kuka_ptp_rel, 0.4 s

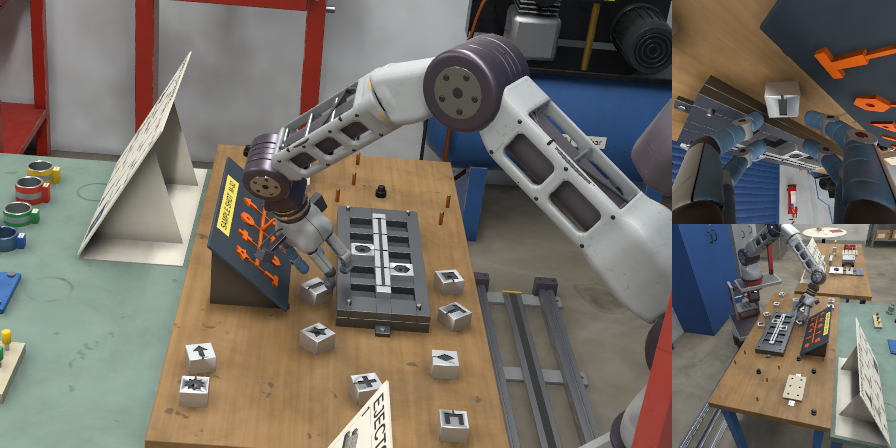R joints -19 51 80 -35 61 33, 933 82 57, 6 -52 -85, 99 11 0, 45, tips 18 -30 147, 18 31 147, -18 30 147, -18 -30 147. Torso joints 396. Base. Camera -302 1106 967, 68 -57 -46, -61 -79 8

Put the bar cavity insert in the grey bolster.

PTP_REL {A1 -0.05, A2 0.90, A3 -0.06, A4 -0.26, A5 -0.67, A6 0.60}
GRIP(44.3)
